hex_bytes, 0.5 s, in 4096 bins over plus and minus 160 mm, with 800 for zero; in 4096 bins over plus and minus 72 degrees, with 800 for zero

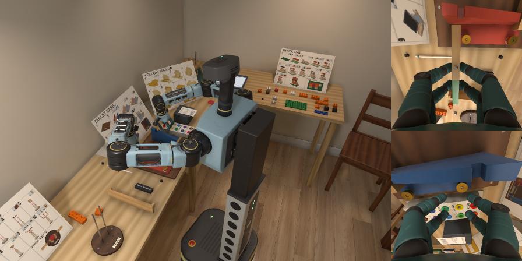R -174 1116 1394, 12 97 22, -87 0 49, 34, tips 19 -25 131, 19 25 130, -19 25 131, -19 -24 131. L -331 1051 1086, -3 100 2, 94 4 -34, 5, tips 20 9 130, 19 -12 131, -19 -12 130, -19 9 130. Base. Camera 1212, 1 64 77, 100 -1 0

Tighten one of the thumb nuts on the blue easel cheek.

73F3487F373F7E94FDB0D8007D880D8008478178008478178007AB8158068087FB800800800FFF800800800800800800800800800800800800800800800
